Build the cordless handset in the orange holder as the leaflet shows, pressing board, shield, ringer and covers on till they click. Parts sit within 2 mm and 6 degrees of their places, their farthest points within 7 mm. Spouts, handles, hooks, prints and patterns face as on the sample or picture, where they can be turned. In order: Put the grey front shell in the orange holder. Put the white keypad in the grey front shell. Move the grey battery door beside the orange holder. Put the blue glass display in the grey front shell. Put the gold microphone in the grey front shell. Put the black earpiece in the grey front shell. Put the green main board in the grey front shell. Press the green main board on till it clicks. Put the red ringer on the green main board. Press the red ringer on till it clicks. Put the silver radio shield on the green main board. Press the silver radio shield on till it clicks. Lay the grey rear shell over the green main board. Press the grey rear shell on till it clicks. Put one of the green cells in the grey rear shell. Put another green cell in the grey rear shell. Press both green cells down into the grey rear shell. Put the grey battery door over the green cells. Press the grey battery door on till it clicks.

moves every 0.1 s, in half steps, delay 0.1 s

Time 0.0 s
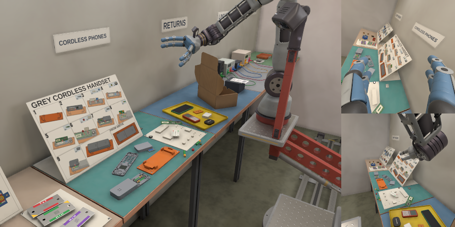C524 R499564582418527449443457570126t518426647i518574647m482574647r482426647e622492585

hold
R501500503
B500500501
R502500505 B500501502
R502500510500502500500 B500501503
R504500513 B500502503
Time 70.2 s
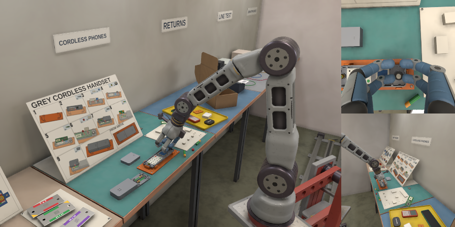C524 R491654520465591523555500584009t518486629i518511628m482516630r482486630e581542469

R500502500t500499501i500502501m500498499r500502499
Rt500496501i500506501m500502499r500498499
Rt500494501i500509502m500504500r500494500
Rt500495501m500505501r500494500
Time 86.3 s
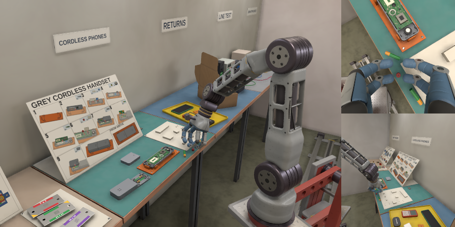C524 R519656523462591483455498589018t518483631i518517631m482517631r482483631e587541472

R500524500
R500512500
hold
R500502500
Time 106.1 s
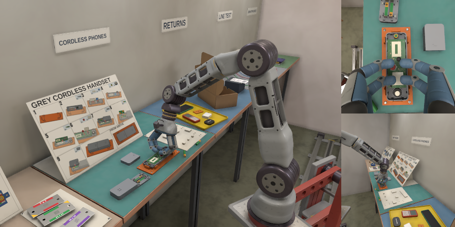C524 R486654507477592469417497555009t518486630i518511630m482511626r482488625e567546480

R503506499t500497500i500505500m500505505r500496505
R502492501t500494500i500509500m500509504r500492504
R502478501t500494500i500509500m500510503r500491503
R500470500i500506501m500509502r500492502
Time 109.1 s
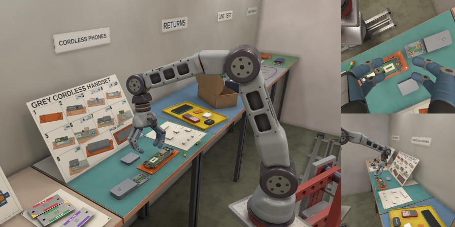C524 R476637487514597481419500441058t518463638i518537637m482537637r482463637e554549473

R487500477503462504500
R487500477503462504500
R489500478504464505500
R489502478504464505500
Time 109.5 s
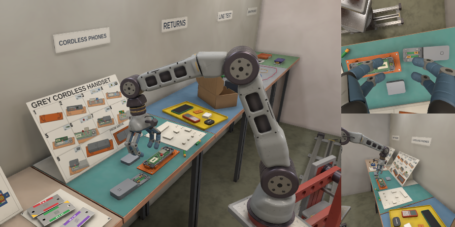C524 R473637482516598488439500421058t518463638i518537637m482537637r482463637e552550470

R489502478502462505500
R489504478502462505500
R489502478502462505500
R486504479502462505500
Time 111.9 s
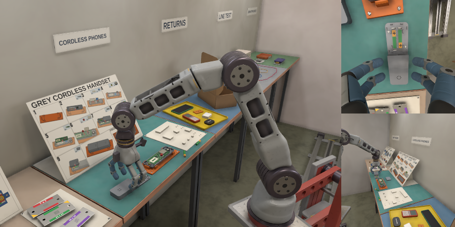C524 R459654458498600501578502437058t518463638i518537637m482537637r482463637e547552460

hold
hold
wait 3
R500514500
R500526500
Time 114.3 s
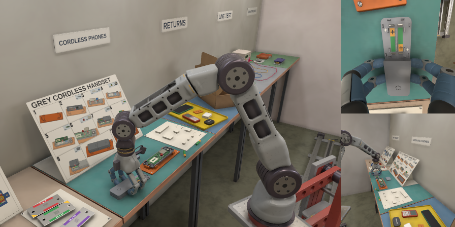C524 R459660457498600501578502437046t518468635i518530631m482530631r482468632e544553459

R504454509500516500500t500506498
R509448514499526502500
R510458519500534500500
R514466521498538499500
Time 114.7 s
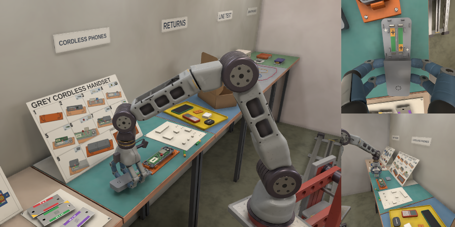C524 R460651460497600501568502427046t518468635i518530631m482530631r482468631e550551461

R511472522500538500500
R513476523500538500500
R513482523501538498500
R514484521500538500500
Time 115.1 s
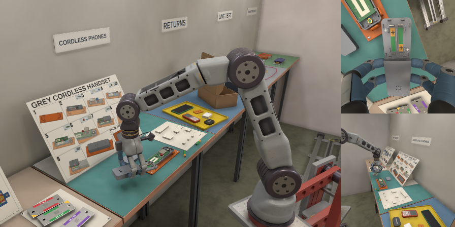C524 R463646465498600501545502411046t518468635i518530631m482530631r482468631e553549462

R512486520500538500500
R511488522500538500500
R511488522500538500500
R513488523500538500500
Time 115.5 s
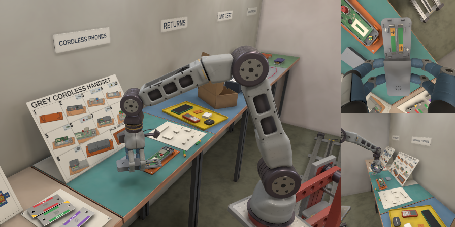C524 R465643469498600501518501402046t518468635i518530631m482530631r482468631e557548463

R513490523500538500500
R511492522500538500500t500507498i500491498m500491499r500511497
R512494520500538500500
R514494521501538498500
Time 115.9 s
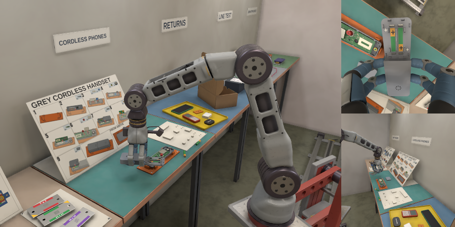C524 R468641474498600501490501401046t518468635i518531632m482531631r482469631e559547465

R513494523501538498500
R511494522500536500500
R512496520500536500500
R514496521500538500500
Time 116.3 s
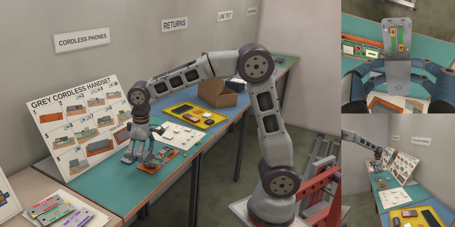C524 R471640478498600501463500407046t518469635i518531632m482531632r482469631e562546466

R513498523500538500500
R513498523500538500500
R511498522500538500500
R512498520500538500500
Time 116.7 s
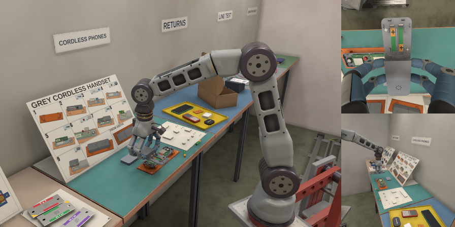C524 R474639483498600501438500421046t518469635i518531632m482531632r482469631e564545467

R512498520500538500500
R513500523500538500500
R513500523500538500500
R511502522500538500500
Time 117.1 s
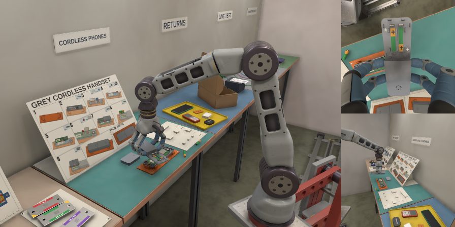C524 R476639488498600501419499441046t518469635i518531632m482531632r482469631e566545468

R511502522500538500500
R513502523500538500500
R514502521500538500500
R512504520500538500500
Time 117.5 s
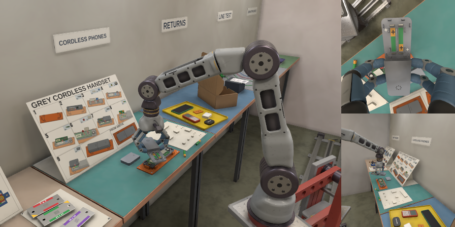C524 R479639493498600501406499467046t518469635i518531632m482531632r482469631e567544469

R511504522500538500500
R513506523500538500500
R513506523500538500500
R512508520500536500500
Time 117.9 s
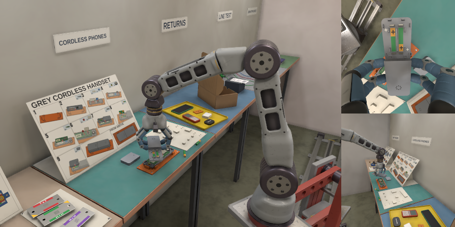C524 R482640497498600501400498494046t518469635i518531632m482531632r482469631e568544470

R512508520501534498500
R507506513501522498500
R502502505500508500500
R500500500t500506498r500510498
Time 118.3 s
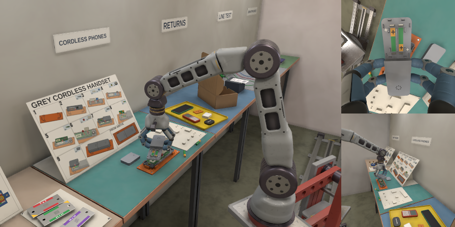C524 R484642501499600502401499514046t518469635i518531632m482531632r482469631e568544471

hold
hold
hold
R504504509500516500500
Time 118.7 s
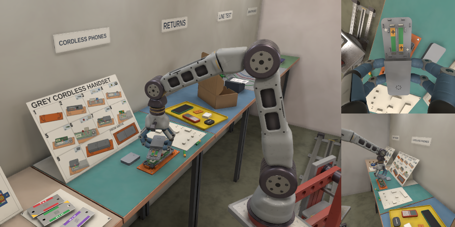C524 R484642501499600501401498514046t518469635i518531632m482531632r482469632e568544470

R510510519500532500500
R513516523500538500500
R514518521500538500500
R512522520500536500500
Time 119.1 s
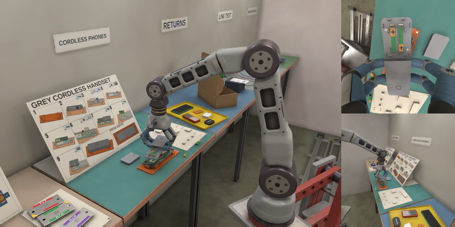C524 R486644504499600501406498535046t518469635i518531632m482531632r482469632e568544472

R510526519500532500500
R507530513500524500500
R503528506500514500500
R503518504
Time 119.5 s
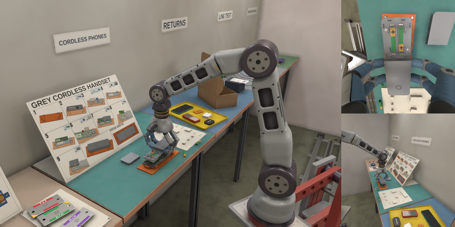C524 R488650508499600501416498554046t518469635i518531632m482531632r482469632e567545473

hold
hold
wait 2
R498506499501502498500
R498512499
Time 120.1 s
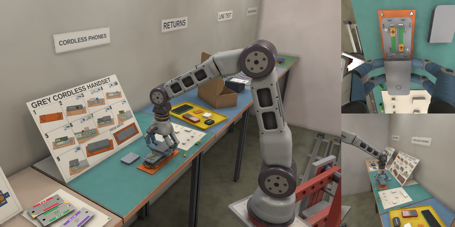C524 R488652508499600501416498555046t518469635i518531632m482531632r482469632e566545474

R500514500
R500512500
hold
R500502500
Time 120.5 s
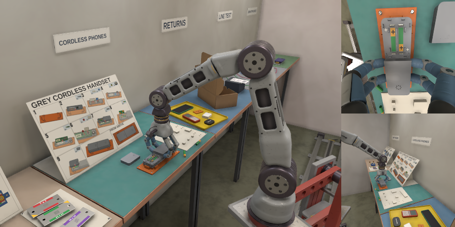C524 R488654508500600502417499555046t518469635i518531632m482531632r482469632e565546474

hold
hold
R500500500t500504498i500495499m500495499r500505499
R500502500t500501500i500499500m500499500r500501500
Rt500499501i500500501m500500501r500500501
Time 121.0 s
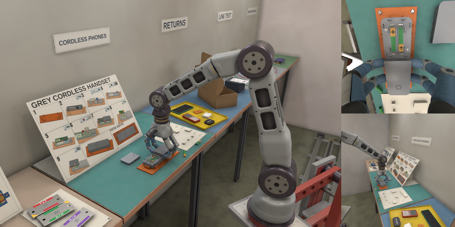C524 R488655508499600502417499555047t518468635i518531632m482532633r482468632e565546474

Rt500499502i500501502m500501502r500499502
Rt500499502r500499503
R500500500t500499502i500501503m500501503r500499503
R500490500t500495506i500504507m500504507r500497507
R500476500i500503506m500503506r500497505
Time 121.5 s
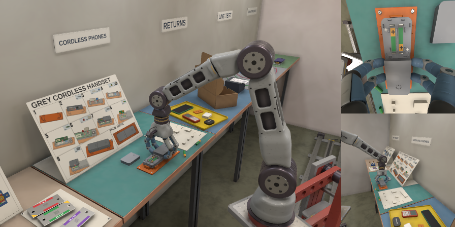C524 R488654508499600502417499555053t518466638i518534636m482534637r482466637e565546474

R500468500t500497503i500503503m500502503r500497503
R500470500t500499499m500501500
R500482500i500501499r500498499
Rt500499498i500501500m500502499
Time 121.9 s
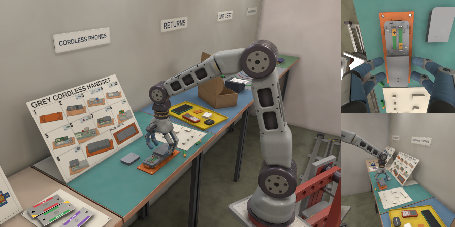C524 R488648508499600502417499555059t518462641i518537639m482537640r482463640e567545473

Ri500501500
Ri500501500
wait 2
R500502500t500504495i500497495m500496495r500503495
R500504500t500507491i500493491m500493491r500507491
R500506500t500510492i500491492m500490492r500510492
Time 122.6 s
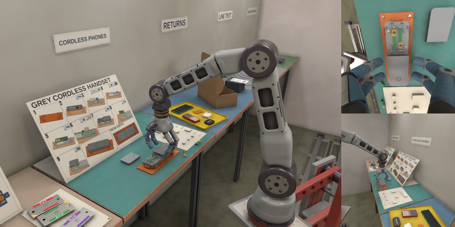C524 R488648508499600502417499555056t518464637i518536637m482536637r482464637e567545473

R500506500t500508496i500490496m500490496r500510496
R500506500i500497499m500496499r500504499
R500506500t500503500i500496500m500496500r500504500
R500506500t500503500i500497500m500497500r500503500
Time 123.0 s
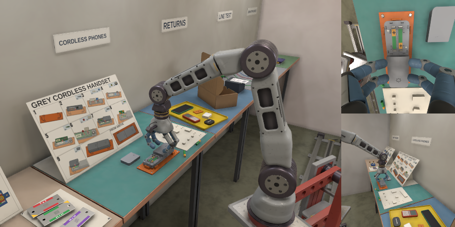C524 R488650508499600502417499555038t518473631i518527631m482527631r482473631e567545473

R500506500499500502500t500492504i500498500m500498500r500502500
R500506500t500502500i500498500r500502500
R500506500
R498508499t500506497
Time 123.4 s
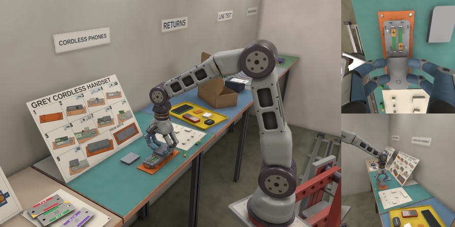C524 R488651508499600501417498555037t518472633i518525631m482524631r482476631e567545473

R501510498
R501516498
R500524500m500499500
R500534500
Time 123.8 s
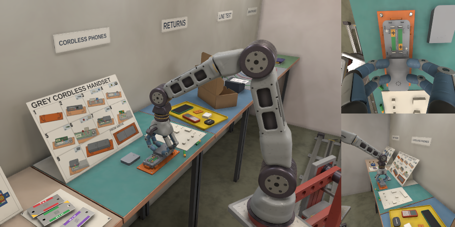C524 R488652508498600501417498555032t518476630i518524630m482524630r482476630e566545474

R501540498t500499501
R501542498i500500501
Rr500501502
hold
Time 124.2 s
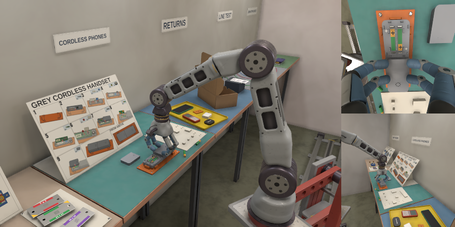C524 R487653508498600501417497555033t518475628i518524628m482524628r482475628e566545474

hold
R503516499m500500503r500501503
R503496499t500499503i500502503m500502503r500499503
R503478499t500497502i500503502m500503502r500497502
R501464498i500504501m500504501r500496501
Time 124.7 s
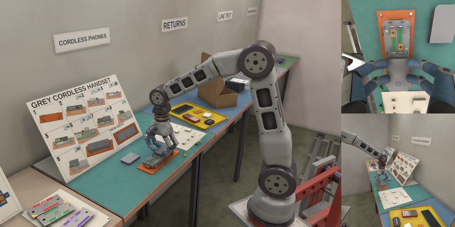C524 R488651508499600501417498555035t518474630i518525630m482525630r482475630e567545473

R500472500
R500488500t500499500
hold
hold
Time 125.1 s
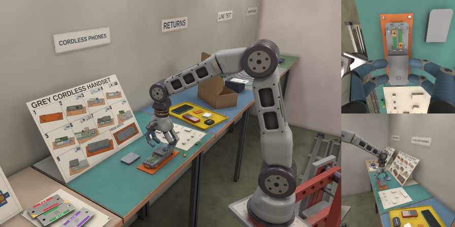C524 R488647508499600501417498555040t518472630i518528631m482528631r482472631e568545473

hold
R516484513500498504500t500503500i500498500m500498500r500502500
R538470527497496510500t500507500i500495500m500495500r500505500
R563468544494496515500t500510500i500491500m500491500r500509500
R580482555493494519500t500506500
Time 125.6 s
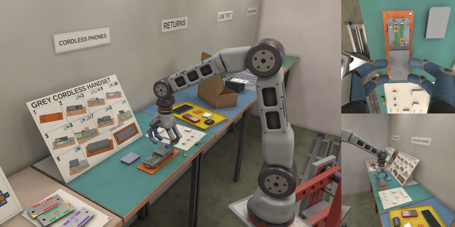C524 R493643511494600500416495554033t518476631i518525631m482525631r482475630e577543471

R588492561492494520500t500502498i500493497m500493497r500507497
R589500562492494520500t500495500i500499500m500499500r500501500
R589510562492494520500t500499501i500497501m500497501r500502501
R586520560493492519500t500502501r500502501
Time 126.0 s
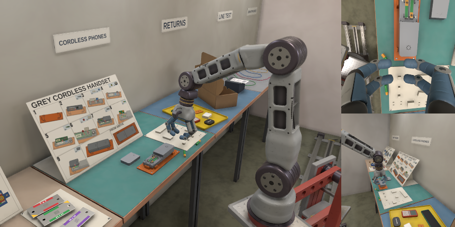C524 R512641524479598493415486551024t518478630i518519629m482519629r482481629e588541469

R578532554492492516500t500505500
R565538545494494512500t500506497i500492496m500492496r500508496
R542540531495498509500t500511494i500483490m500483490r500517491
R521538516498498504500t500501501i500501500m500501500r500499501
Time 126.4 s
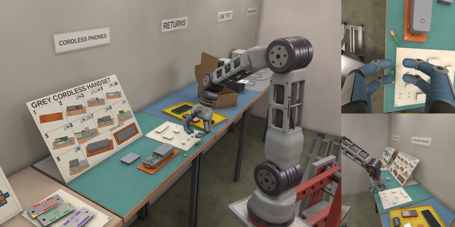C524 R527648535469594487415479548014t518484629i518513629m482514629r482486629e588541474

R509524505
R502508501
Rt500498501
hold
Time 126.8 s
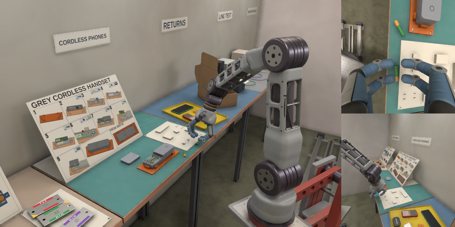C524 R529652536468594486415479548015t518484631i518515630m482516630r482484630e587542476

hold
R500520500
R500538500
R500538500
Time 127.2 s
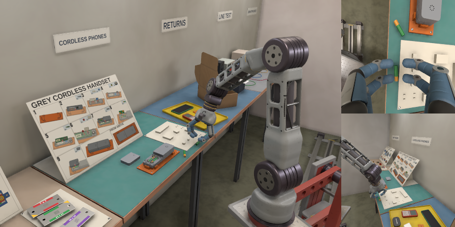C524 R529655536469594486415479547017t518484631i518516630m482516630r482484631e586542478

R500524500
R500512500
hold
hold
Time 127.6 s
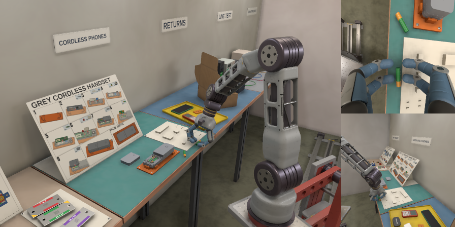C524 R529660536469594486415479548017t518484631i518516630m482516630r482484630e585542479

R500504500t500504500i500497500m500497500r500503501
Rt500506500i500495500m500495500r500504501
Rr500504501
Rt500504500i500495500m500495500r500504501
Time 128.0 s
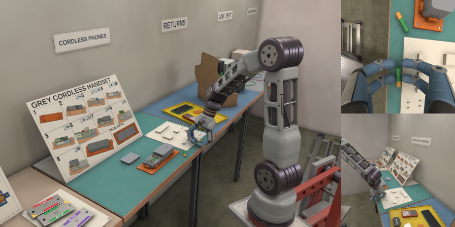C524 R529660536469594486415479548008t518489631i518513630m482513630r482487630e585542479

Rt500503500i500495500m500495500r500504501
Rt500503500i500495500m500495500r500504501
Rt500503500i500495500m500501500r500499501
Rt500504500i500495500m500501500r500499500
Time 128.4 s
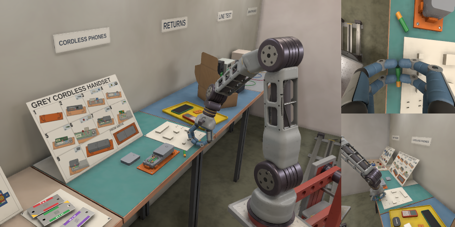C524 R529660537469594486415479548000t518492631i518507631m482510631r482489631e585542479

Rt500500499i500499499m500498499r500501499
Rt500501498i500497497m500494497r500505498
Rt500500498i500498498m500495498r500504499
R498498499t500501499i500497498m500495498r500505499
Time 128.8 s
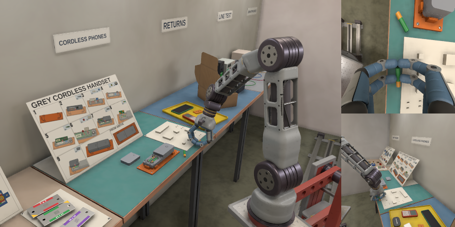C524 R529660536469594486415479547000t518493630i518506630m482510630r482489630e585542479

R492476494i500499499m500496498r500504499
R482450486
R462434469500502500500m500496498
R442436452
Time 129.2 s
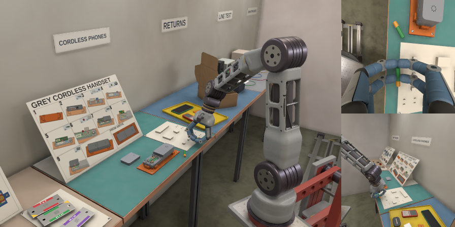C524 R525651533469594486415479548000t518493630i518506629m482510631r482489631e587541474

R430448439499502502500
R423462435499504502500
R419474431
R417482430499504502500
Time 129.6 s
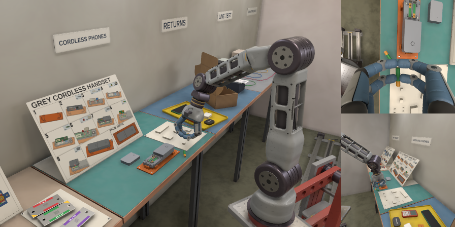C524 R508642519468594487416478550000t518493630i518506629m482510631r482489631e589541467

R417490430
R416496432500504500500
R416506432
R418512433499502502500
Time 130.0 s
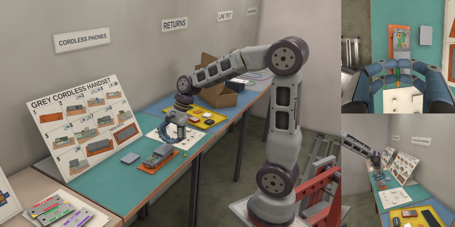C524 R490641504467594488418478552000t518493630i518506629m482510631r482489631e584541468

R427524437499502502500
R436530446499504502500
R456536464
R476534481
